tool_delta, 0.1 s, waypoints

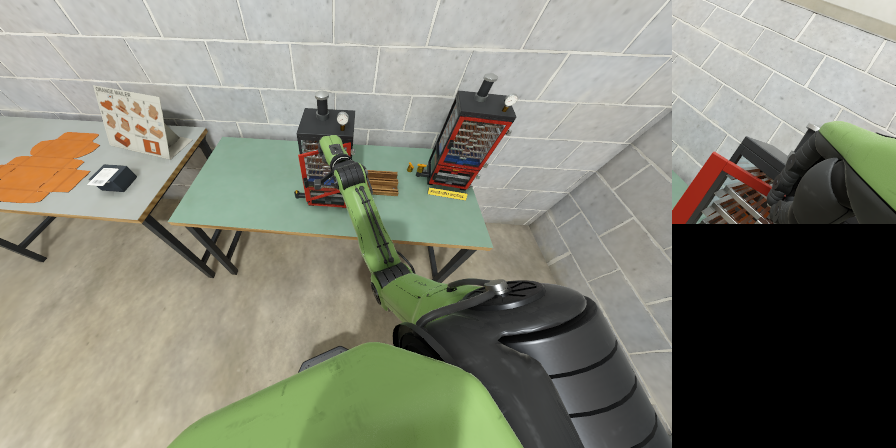R -40 484 619, -20 76 62, -21 -65 73, 0, tips 16 42 124, 24 52 125, 6 50 125, -10 40 60. Base. Head -22 55. Camera 1587, 0 82 57, 100 0 0

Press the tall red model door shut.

R500522516501500501500t500503499i500499499m500498499r500501499 B499500500 E498497
